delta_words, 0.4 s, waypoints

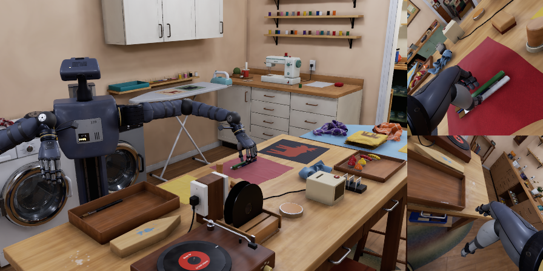R -574 582 1367, 0 100 0, 35 0 -94, 96, tips 15 -12 123, 21 106 124, 4 106 125, -13 107 122, -28 104 102. L 195 705 1807, 0 100 0, -60 0 80, 24, tips 15 -28 124, 21 -66 126, 4 -66 126, -12 -67 121, -28 -69 109. Base. Camera 734, -1 30 95, 100 2 0

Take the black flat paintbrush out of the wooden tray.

R right 0 L left 2 up 30 near 1 tipaway 0 open 57t500532500i500469500m500469500r500471500l500473498
